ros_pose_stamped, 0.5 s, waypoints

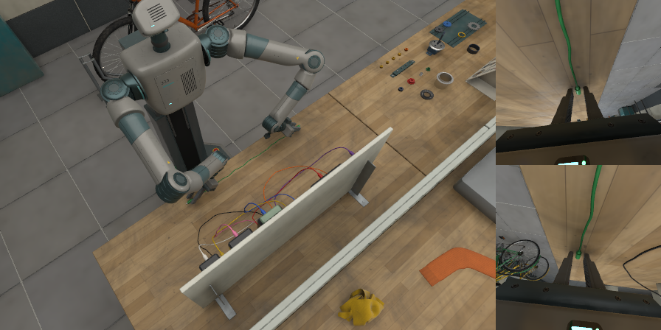R 393 -204 841, 0 -71 -71, 100 0 0, 26. L 393 475 840, 0 71 -71, -100 0 1, 26. Base. Camera 1092 -350 2341, -39 28 -88, 61 79 -3
right_pose: {position: {x: 0.3935, y: -0.2043, z: 0.8409}, orientation: {x: 0.651, y: 0.655, z: -0.272, w: 0.271}}
right_gripper: {position: 0.0256}
left_pose: {position: {x: 0.3933, y: 0.4753, z: 0.8396}, orientation: {x: -0.651, y: 0.656, z: 0.271, w: 0.269}}
left_gripper: {position: 0.0256}
base: {forward: 0.0000, left: 0.0000, turn_left: 0.000}

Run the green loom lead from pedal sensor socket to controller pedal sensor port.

right_pose: {position: {x: 0.3935, y: -0.2072, z: 0.8373}, orientation: {x: 0.652, y: 0.654, z: -0.272, w: 0.271}}
left_pose: {position: {x: 0.3941, y: 0.4781, z: 0.8364}, orientation: {x: -0.651, y: 0.656, z: 0.270, w: 0.269}}
